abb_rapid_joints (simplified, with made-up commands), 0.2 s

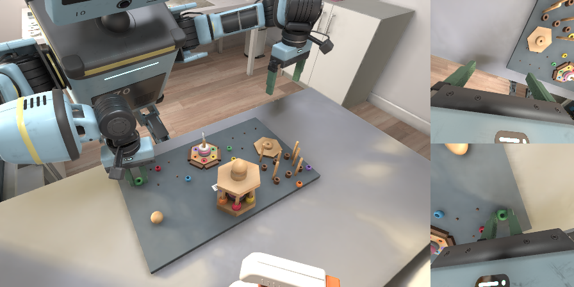R joints 141 38 -102 121 -81 82 -79, 436 -138 28, 0 0 -100, -35 -94 0, 23. L joints 147 60 -88 104 106 -107 47, 486 336 163, -1 0 -100, 1 -100 0, 110. Torso joints 271. Base. Camera 850 -210 531, -56 44 -71, 62 79 1
T_ROB_R: MoveAbsJ [140.9,38.0,-102.1,120.7,-80.6,81.9,-79.1], v10, fine, tool0;
T_ROB_R: g_MoveTo 23.2;
T_ROB_L: MoveAbsJ [146.6,60.4,-88.5,104.1,105.8,-106.9,46.7], v10, fine, tool0;
T_ROB_L: g_MoveTo 110.0;
Set_torso [270.8];
Set_base [0.0,0.0,0.0];

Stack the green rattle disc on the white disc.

T_ROB_R: MoveAbsJ [142.6,36.4,-100.0,119.1,-77.6,83.9,-79.1], v150, fine, tool0;
T_ROB_R: g_MoveTo 18.3;
T_ROB_L: MoveAbsJ [146.5,60.4,-88.5,104.1,105.8,-106.9,46.6], v10, fine, tool0;
Set_base [-0.2,-0.2,0.0];
